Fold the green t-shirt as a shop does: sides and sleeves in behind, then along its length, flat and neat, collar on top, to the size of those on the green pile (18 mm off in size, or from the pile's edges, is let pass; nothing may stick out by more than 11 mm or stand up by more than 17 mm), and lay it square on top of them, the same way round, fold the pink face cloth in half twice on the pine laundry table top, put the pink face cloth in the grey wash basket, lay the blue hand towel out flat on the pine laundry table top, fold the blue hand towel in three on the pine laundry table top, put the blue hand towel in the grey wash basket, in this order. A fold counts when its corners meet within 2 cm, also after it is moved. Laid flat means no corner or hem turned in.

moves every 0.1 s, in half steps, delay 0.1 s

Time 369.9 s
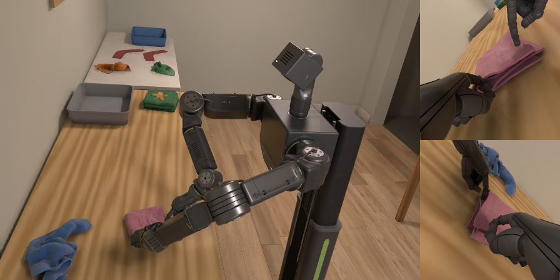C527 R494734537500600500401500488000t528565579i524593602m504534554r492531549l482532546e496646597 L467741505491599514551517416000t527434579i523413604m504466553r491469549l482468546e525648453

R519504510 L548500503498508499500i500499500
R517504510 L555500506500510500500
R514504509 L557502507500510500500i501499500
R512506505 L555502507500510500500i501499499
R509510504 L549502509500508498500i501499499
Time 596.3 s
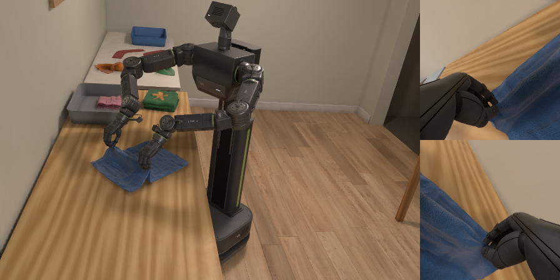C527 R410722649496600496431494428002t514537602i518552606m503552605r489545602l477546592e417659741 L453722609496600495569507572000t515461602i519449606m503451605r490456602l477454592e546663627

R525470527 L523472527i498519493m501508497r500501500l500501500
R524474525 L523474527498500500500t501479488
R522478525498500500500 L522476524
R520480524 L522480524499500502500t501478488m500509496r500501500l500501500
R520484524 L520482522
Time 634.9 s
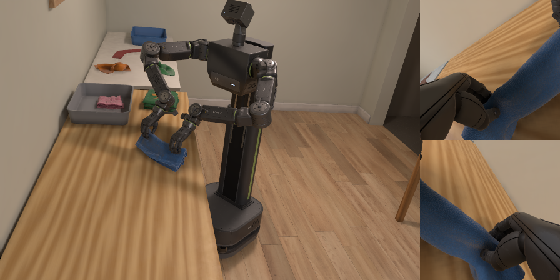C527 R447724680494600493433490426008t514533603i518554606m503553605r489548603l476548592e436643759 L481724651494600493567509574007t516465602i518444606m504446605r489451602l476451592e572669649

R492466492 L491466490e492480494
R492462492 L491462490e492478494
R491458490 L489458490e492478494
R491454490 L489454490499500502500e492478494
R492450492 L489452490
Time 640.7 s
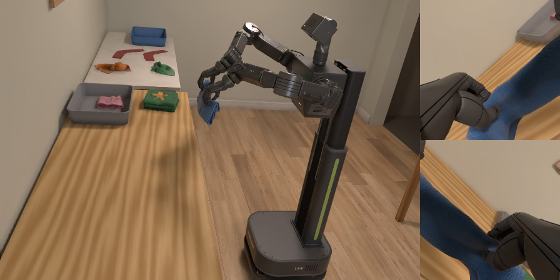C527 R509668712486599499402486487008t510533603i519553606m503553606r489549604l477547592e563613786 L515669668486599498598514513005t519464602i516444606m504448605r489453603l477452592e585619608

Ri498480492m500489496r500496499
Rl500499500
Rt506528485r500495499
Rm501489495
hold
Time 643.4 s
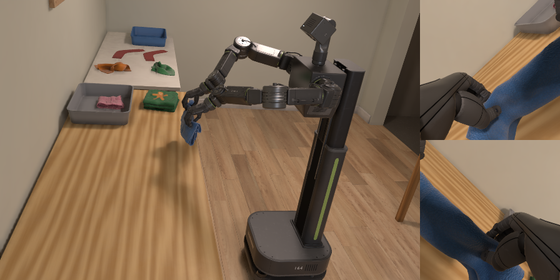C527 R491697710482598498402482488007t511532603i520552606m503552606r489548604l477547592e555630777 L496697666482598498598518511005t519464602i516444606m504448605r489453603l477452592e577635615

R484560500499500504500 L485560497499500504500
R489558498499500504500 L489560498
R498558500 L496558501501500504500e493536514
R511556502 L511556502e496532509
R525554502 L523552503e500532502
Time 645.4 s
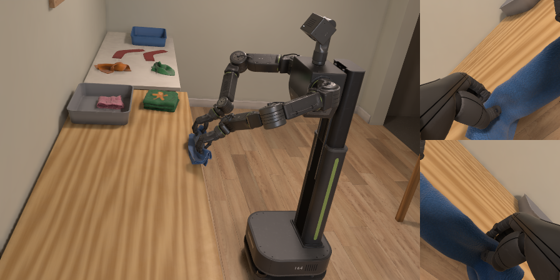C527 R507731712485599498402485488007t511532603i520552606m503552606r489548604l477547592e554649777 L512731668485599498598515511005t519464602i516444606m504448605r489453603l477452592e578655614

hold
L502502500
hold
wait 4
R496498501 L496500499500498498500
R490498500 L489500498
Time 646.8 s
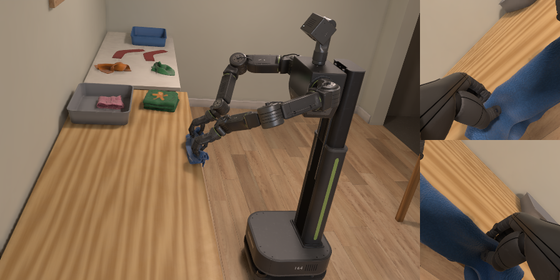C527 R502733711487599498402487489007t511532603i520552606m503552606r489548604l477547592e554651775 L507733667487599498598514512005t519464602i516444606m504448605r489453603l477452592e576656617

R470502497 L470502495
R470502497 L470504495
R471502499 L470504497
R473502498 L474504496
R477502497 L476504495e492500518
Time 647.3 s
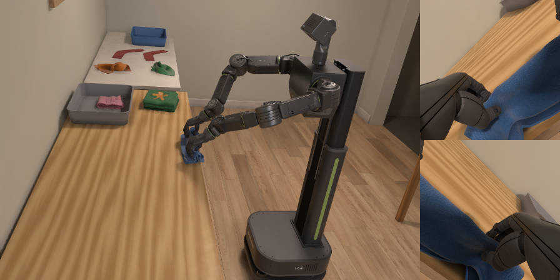C527 R495734710487599498402487489007t511532603i520552606m503552606r489548604l477547592e553652771 L501734666487599498598513512005t519464602i516444606m504448605r489453603l477452592e575657620

R481502498 L481504496
R484504500 L483502498500500500500
L489502498t498477487
hold
hold
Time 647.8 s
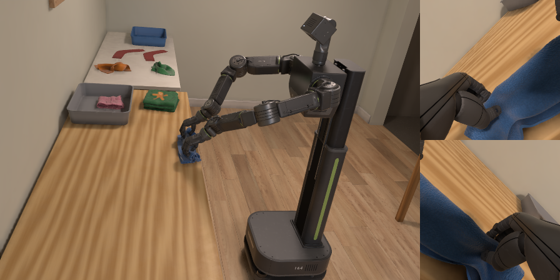C527 R491735710487599498402487489007t511532603i520552606m503552606r489548604l477547592e553653769 L497735666487599499598513512005t519463602i516444606m504448605r489453603l477452592e573657623

hold
R502502501502500500500 L504504499
R502504501504498499500t504521490i497485494m500491496r501498499l500501500 L504506499500500498500t497484493i501518494m500506498r500499499l499499500
R504504501503498497500t502505498i497495498m500497498r501503499l500506500 L506506499499500496500t495500499i501508497m500501499r500495500l499494500
R504506501501500496500t502496501i497499499m500499499r501505499l499507500 L506508499501500496500t494510502i501503499m500499500r500494500l500494500
R505506503501500494500t502490501i498505499m501504499r501507499l499510500 L506508501501500494500t493516503i500498499m500495500r500492500l499490500
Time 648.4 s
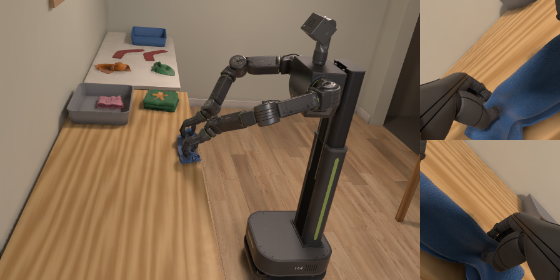C527 R492735710488599499402488488010t511531603i519553606m503553606r489550603l477550592e553653768 L497735666488599499599512512008t519466602i517444606m503447605r489450602l476449592e573657623

R507506503501500494500t502494501i499501499m501501499r500505499l500504500 L506508501501500494500t492511502i500501499m500498500r500496500l500496500
R506506501501500494500t501490500i499506499m500506499r500507499l500507500 L507506503501500494500t493514501i500495499m500493500r500492500l500492500
R506506501501500494500t501493500i499504500m500504500r500503500l501503500 L507506503501500494500t495508500i500498500m500497500r500497500l501498500
R506506501t501488500i499509500m500510500r500507500l500508500 L507506503501500494500t496513499i500492500m500491500r500493500l501493500
R508506500501500496500t500492500m500507501r500503500l500504500 L506506501501500494500t498507499i500495500m500495500r500498500l500498500
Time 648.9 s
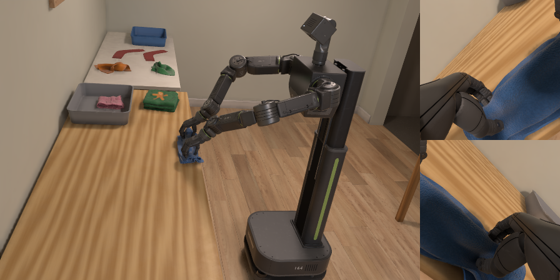C527 R493736710492600500401492488027t513519604i517558605m504558604r490558602l477559592e553653768 L498736666492600499599508512029t511483605i517442605m503441605r489442602l477440592e573657624

R508506500501500494500t500490499i500511500m500510500r500507500l500507500 L508506500501500494500t499510499i501490500m500490500r500492500l500493500
R506506501501500494500m500507500 L506506501501500494500t501506499l500496500
R506504501t500491499i501510500m500509500r500506500l500506500 L506506501t502508499i501488500m500493499r501490499l500493500
R506502501501500498500t499491500i501511500m500509500r500506500l500506500 L507506503t502507500i500488500m500497500r501491499l500495500
R506502501i501510500m500508500r500505500l500505500 L507504503t502507500i500487500r501491499l500495500
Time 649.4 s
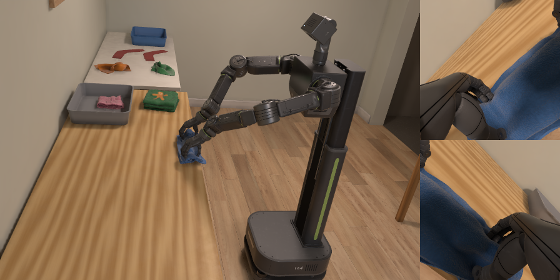C527 R494737710495600500401495488051t513507603i517569605m504571605r490567602l477568592e553653767 L499737666496600500599504512051t511494603i518433604m503430605r490431602l477431592e573657624

Rt499493500i501511500m500508500r500506500l501504500 L506504501t502507500i500486499m500497500r500495500l501497500
R506502501500500498500r500505500 L508504500i500489499m500497500r499499501
R506502501t500494500i501509499m500506500r500507500l500505499 Lt501505500i500491499m500494500r499498501l500495499
R508502500t500496500m499503500r499506500 L509502502i500496500
R506502501t500495500i500508499m499504500r499508500l499505498 L509502502t501504500i500496500m500493500r500496500l500494498
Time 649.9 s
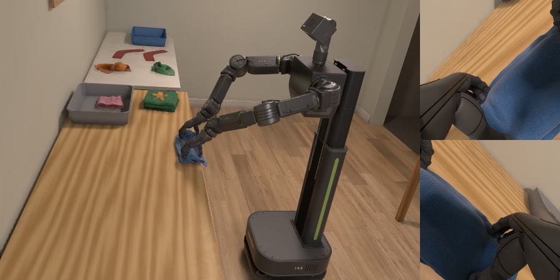C527 R495737711496600500401496488069t512498604i518579605m504581605r490576602l477575592e553652768 L500737666496600500599504512070t513502603i518416604m503424605r489424602l477425592e573657623

R506502501r500504500 L509502502i500503501m500494500
R506502501t500495500i500508499m500504500r500503500l500506498 L507502503t500503501i500504502m500493501r500496500l500495498
R507502503i501506499m500502500 L507500503t500503501m500494501r500497500l499496498
R507502503t501496499i501506499m500503500r500503500l500506497 L507500503i500502501m500494500r500497500
R506502501t501500500r500503500 L506500501t500502500i500499501m500494500r500496500l500497498
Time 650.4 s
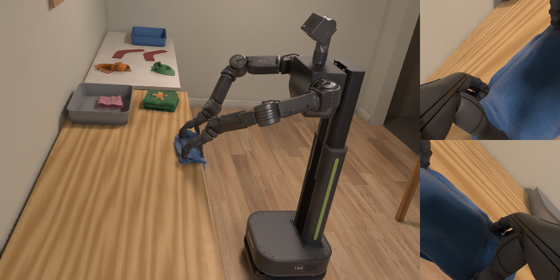C527 R496737711496600500401496488081t512492604i518587604m504586604r489582602l477580590e553652769 L501737666496600500599504512078t513507604i518417605m503416606r489419602l477419589e573657623

R506500501t500500501i501505499m499503501r500505500l499505497 L506502501t500504498i500496500m500492499r500494500l500494497
R506500501r500505500 L506500501l500494497
R506500501r500503500 L506500501t499503499i500495498m500492499r500495500l499494497
R506502501t500498499i500504498m499502500r500503500l499505497 L506500501t499500500
R508502500i500503498l499505497 L506500501m500496500
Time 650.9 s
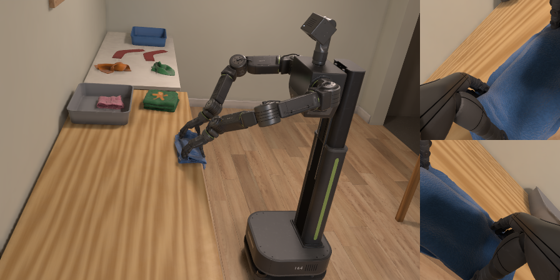C527 R497737711496600500401496488081t512492604i518591604m503591605r489588602l477583588e553652769 L502738666496600500599504512081t513511603i518411604m503407605r489411602l477413587e574657622

Lm500499500
Ri500499500 Lm500501500
R502496500i500496501m499498501 L502496500i500501500m500503500
R502492500i500494502 L502492500i500502501m500504501
R502484500i500492503m500497501 L502482501m500504501
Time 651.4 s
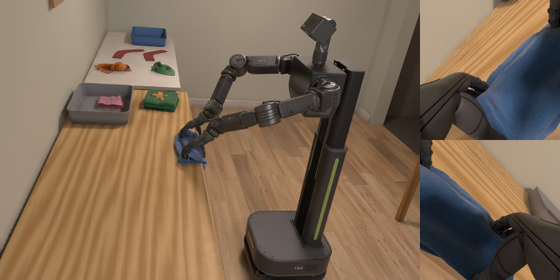C527 R498737711496600500401496488081t512490603i518592602m503592605r489590602l477585587e553652770 L503737666496600500599504512081t512511603i518410603m503406605r489410602l476412586e574657622

R504476499i500491503 L502474501m500504501e498480499
R504466499i500491503m500498500 L502466501m500502500
R504458501i500500501m500499500 L502460501
R502456501i500505499 L502456501
R502456500i500507498 L502458500
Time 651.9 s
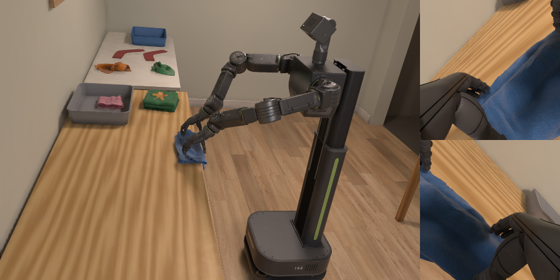C527 R498731711496600500401496488081t512490603i518584606m503589606r489590602l477585587e553648771 L503731667496600500599504512081t512511603i518411604m503410605r489410602l476412586e574653620

R502470500 L502470500
hold
hold
hold
hold
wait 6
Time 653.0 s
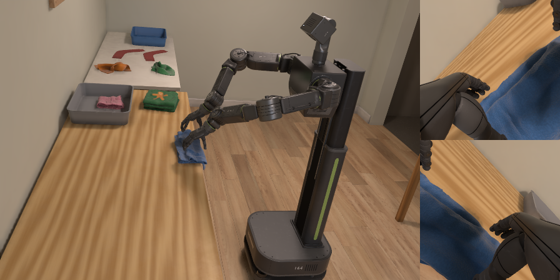C527 R498726711497600500401497488081t513490603i518587605m503589606r489590602l476587587e553645772 L503726667497600500599503512081t512511603i518411604m503410605r489410602l476412586e574650619

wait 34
R507490503t500503501i500499500m500497499r500497500l500499500 L510490500499500504500t500497501i500503501m500503500r500503500l500502501
R512482505499500502500t500506502i500497501l500497501 L516482500497502507500t500493502i500505501
R516474508i500495501m500496500r500495500l500497502 L525476500498502511500i500506501m500505500r500504500l500503502
R523470511499500502500t500507502i500501500m500499501r500494500l500498501 L529474501499500513500t500493501i500506500m500505500r500504500l500503502e511490479
R528468512499500502500t500516502i500496501m500497501 L535476500498500517500t500494500i500505500m500505500r500504500l500506503e511492479
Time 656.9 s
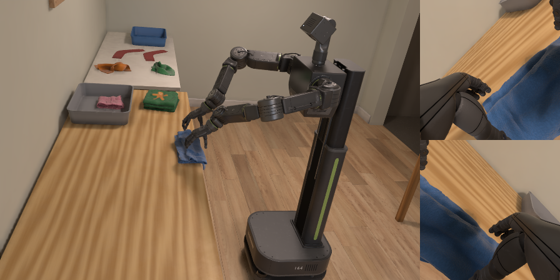C527 R500723712495600500401495488077t513495605i517582606m503586605r489586602l477582589e553643775 L505723666492600499599508511077t512505604i518417605m503414605r489414602l476415587e575649617

R530464513499500504500t500504500i500501499m500495500l500497502 L541480500497500521500i500504500m500507500r500506500l500504502
R534464514t500505499i500495499m500489500r500495500l500498501 L546486502496500526500t500496500i500505500m500505500r500509500l500504502
R539462515501500504500t500498498i500495498m500489499r500493500l500496502e508474527 L549492501496500528500t500495500i500505500m500507500r500506500l500504501
R541464517501500504500t500505499m500494500r500495500l500495502e511470528 L552498502497500530500t500495500i500505500m500505500r500504500l501504502
R543466517499500504500t500502500i500493499m500495500r500495500 L554504502497500531500t500495500i500505500m500505500r500504500l500504501
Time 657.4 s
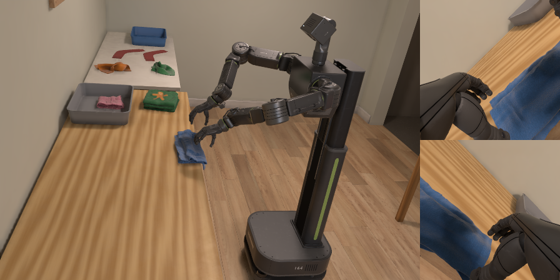C527 R507715715492600499401492488059t513504605i517576606m503574605r489577602l477578590e555638781 L514720666474596496596527511060t512497605i517425605m504423605r489424602l477423591e579649611

R541472517t500504500i500495500m500495500r500495500l500495501 L552508502497502531500t500495500i500505500m500505500r500504500l500506501
R539476515500500502500t500504500i500494500m500495500r500495500l500495500 L548510503497500531500t500495500i500505500m500505500r500505500l500506501
R534480514500500502500m500496500r500495500 L544512504496500528500t500496500m500505500r500505500l500504500
R531482511500500502500t500501500i500499500m500499500r500496500l500498500 L538512503498500525500t500496500i500502500m500501500r500504500
R522488507t500509499i500495500m500497499l500499500 L525510500498500517500t501486498i500508499m500504499
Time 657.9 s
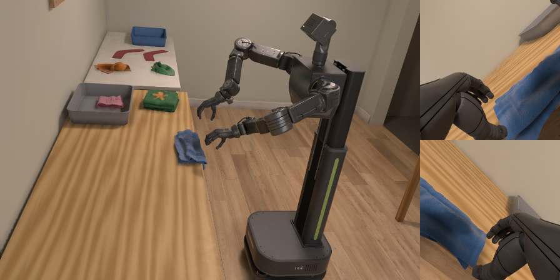C527 R515709718490599499401490488047t513509605i517569605m503568605r489570602l477571592e558634787 L524721667452587494587549510047t512490604i517432605m504431605r489430602l477430592e583658607

R511494504t500501500i500499500m500499500 Lt500498500i500502500m500501500
Rt500506500i500496500m500498500 Lt500502500i500499500
Rt500498500i500501500m500501500
Rt500498500m500501500
L502498501
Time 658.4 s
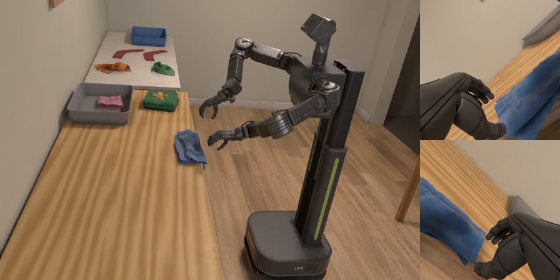C527 R517708719490599499401489488041t513513604i517566605m503567605r489568602l477570592e558633789 L526722667447585494584553510043t512488604i517433605m504432605r489431602l477430592e584661607

R509502496495502497500
R521512483482506486500
R541524466464514469500e499518504
R563532446445524451500e499524506
R585528424427536433500e502536508
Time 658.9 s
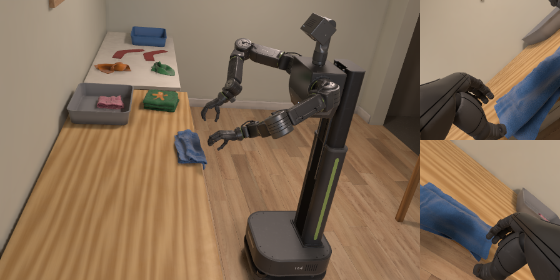C527 R522711715501599485400500495044t513511604i517567605m503568605r489568602l477570592e558635790 L526722667447585494584553510044t512489604i517433605m504432605r489431602l477430592e584661607

R599516407409550413500e504550516
R604488391395566393500e507554519
R591452388384582373500e511558520
R565420394377596353500e517566527
R523390416372608333500e522574525
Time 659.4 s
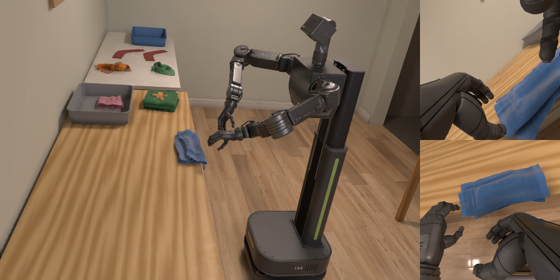C527 R543708690533541415433573509044t513511604i517567605m503568605r489568602l477570592e559645793 L526722667447585494584553510044t512489604i517433605m504432605r489431602l477430592e584661607

R483382444374612316500e524574523
R451396475378606305500e525574517
R433424502379596301500e522570507
R421460529377590303500e523572503
R416496555376586307500e525568502
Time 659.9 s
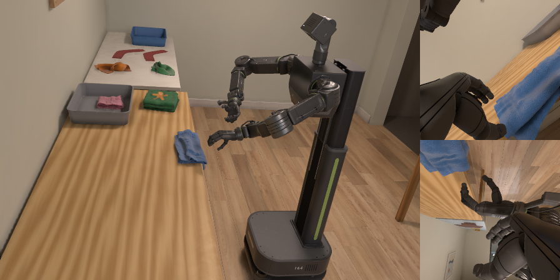C527 R533684681440464428542562434044t513511604i517567605m503568605r489568602l477570592e564660797 L526722667447585494584553510044t512489604i517433605m504432605r489431602l477430592e584661607

R421532576375584320500e528566504
R433562590377584336500e530560503
R451584596383586355500e529556501
R471596595392586375500e527548502
R493598590405584395500e525542500
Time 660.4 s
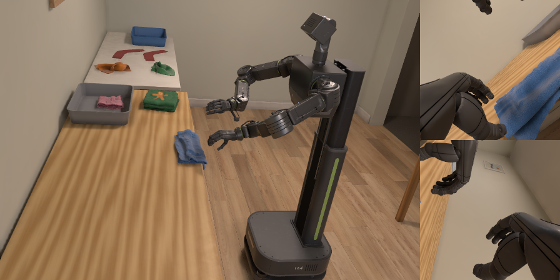C527 R516697701410542488484443419044t513511604i517567605m503568605r489568602l477570592e570673798 L526722667447585494584553510044t512489604i517433605m504432605r489431602l477430592e584661607

R507590583420578414500e525536500
R517578570437570433500e521530501
R519562555454556451500e516524498
R519544539469542466500e510518498
R514526523483526481500e505510497
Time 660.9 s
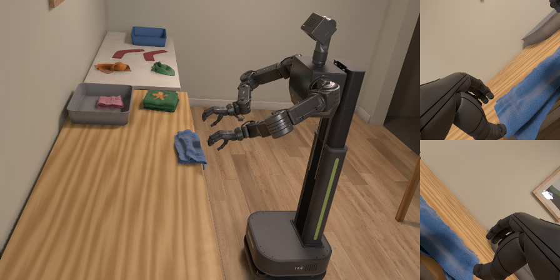C527 R518716717443582493420443481044t513511604i517567605m503568605r489568602l477570592e576681799 L526722667447585494584553510044t512489604i517433605m504432605r489431602l477430592e584661607

R507510511494512491500
hold
R502500500
hold
hold
R491506498500500498500 L502502501499500506500t500499500i500501500r500502500l500501500e517530492
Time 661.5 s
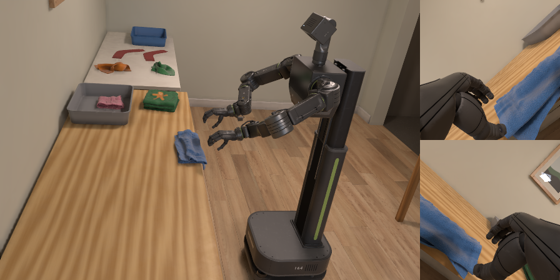C527 R520719719447585494416447490044t513511604i517567605m503568605r489568602l477570592e576682799 L526722667447585494584553510044t512489604i517433605m504432605r489431602l477430592e584661607

R479514497501500494500 L502504500499500513500t501493500i500503500m500502500r500503500l500503500e532556488
R468522495502500491500 L501510498498500517500t500498500i500502500r500502500e537566491
R466526494502500489500 L499514496497500521500t500494500i500503500m500502500r500503500l500503500e533560498
R465534492502500489500 L497522495497500521500t501486497i500508499m500505499e522550505
R466540494500500490500 L495528497499500521500t500499500i500501500m500501500e515544511
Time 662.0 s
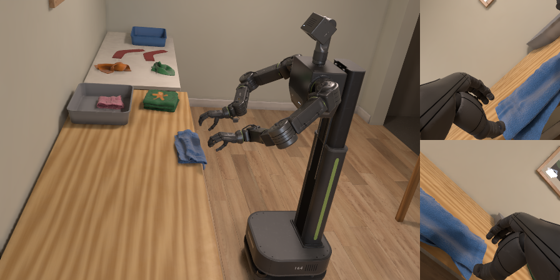C527 R514723718452588494413452489044t513511604i517567605m503568605r489568602l477570592e575682796 L525724667439579492578562509036t513484604i517436605m504434605r489435602l477433592e590671606

R472544496501500494500 L494530499500500516500t500504500i500499500m500502500e513540513
R479546499501500496500 L491532498498500511500e517540512
R489546498 L489534498499500506500e521542511
R495544497 L489536498e521540511
R498538500 L487534499e520538514
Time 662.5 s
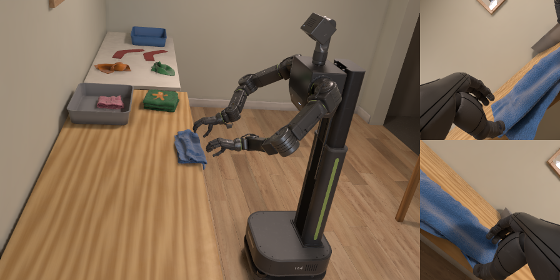C527 R508734717457590495411456489044t513511604i517567605m503568605r489568602l477570592e573684792 L523731666431572492572569508035t513484604i517436605m504437605r490436602l477434592e594680608

R502534500 L489532498e519534512
R502522500 L493520497e514524509
hold
L500500500
hold
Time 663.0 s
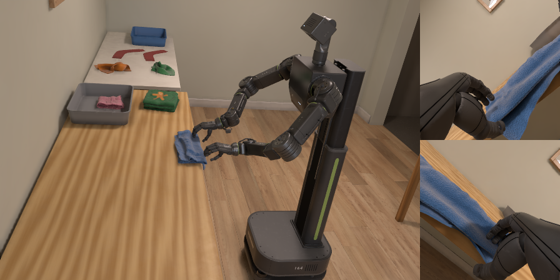C527 R508739717456590495411456489044t513511604i517567605m503568605r489568602l477570592e574687790 L521737666431572492571569508036t513485604i517436605m504437605r490436602l477434592e597687610

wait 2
R502500501
hold
R502502501
hold
R502502500
R504502499
R506502501
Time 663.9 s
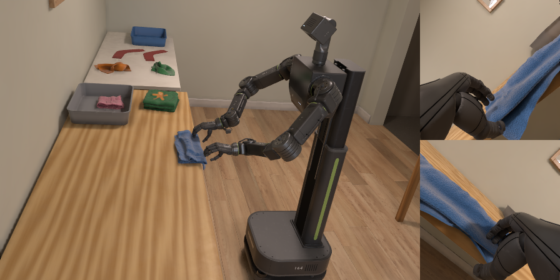C527 R508740717456590495411456489044t513511604i517567605m503568605r489568602l477570592e574687790 L521737666431572492571569509036t513485604i517436605m504437605r490436602l477434592e597687611

R511502502
R513502503
R515502503
R513502501i501500500
R513502501
